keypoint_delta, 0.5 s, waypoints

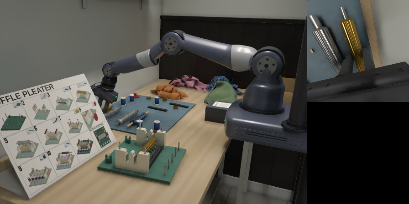R -247 482 1339, -27 96 12, -87 -29 40, 25. Base. Camera 510, 1 31 95, 100 -2 0

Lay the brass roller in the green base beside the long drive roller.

R522429467479493510522507490 B500500500
